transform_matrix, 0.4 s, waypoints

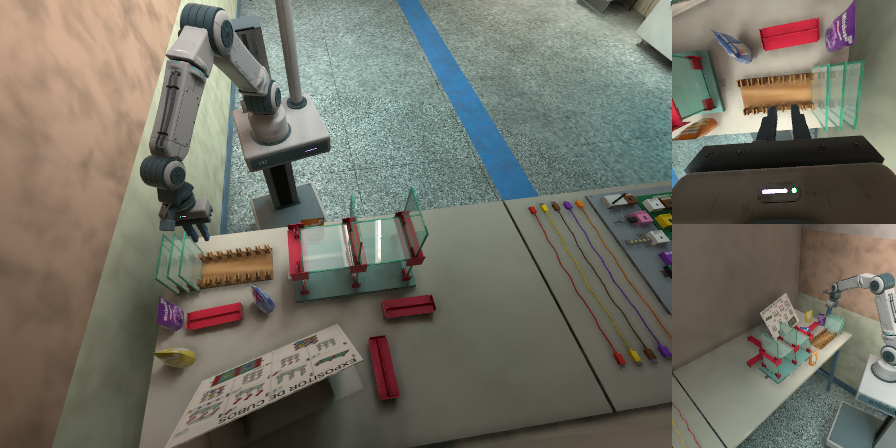R 543 -293 1102, 17 -4 -99, -21 -98 0, 20. Base. Camera 1059 -78 1825, -50 17 -85, 35 94 -1
matrix: 0.963 -0.214 0.165 0.543 -0.211 -0.977 -0.039 -0.293 0.170 0.003 -0.986 1.102; gripper: 0.020
base: 0.000 0.000 0.000

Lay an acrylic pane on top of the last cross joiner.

matrix: 0.963 -0.210 0.169 0.515 -0.206 -0.978 -0.043 -0.380 0.174 0.007 -0.985 1.048
